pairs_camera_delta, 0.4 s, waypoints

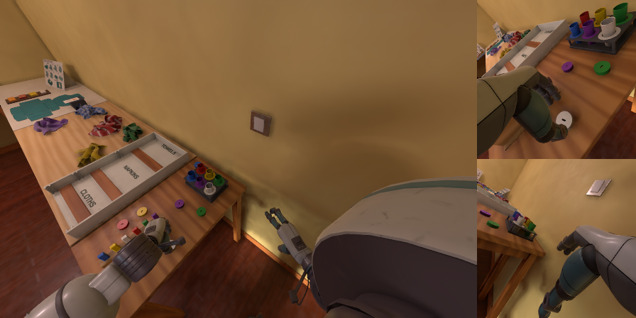R 151 295 655, -21 21 95, -30 -94 14, 119, tips 21 -14 152, 30 130 154, 6 130 154. L -285 325 636, 1 71 70, 48 61 -63, 57, tips 21 -20 153, 34 -97 155, 9 -97 155. Camera 743, 0 -71 -70

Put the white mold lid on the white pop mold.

R: position x=+0 y=+0 z=+1 rotation rx=+0.0 ry=+0.1 rz=+0.0 thumb thumb_x=+0 thumb_y=+0 thumb_z=+0 index index_x=+0 index_y=+0 index_z=+0 middle middle_x=+0 middle_y=+0 middle_z=+0 | L: position x=-2 y=+6 z=+1 rotation rx=-0.3 ry=-0.2 rz=-0.1 grip=+1 thumb thumb_x=+0 thumb_y=+0 thumb_z=+0 index index_x=+0 index_y=+0 index_z=+0 middle middle_x=+0 middle_y=+0 middle_z=+0
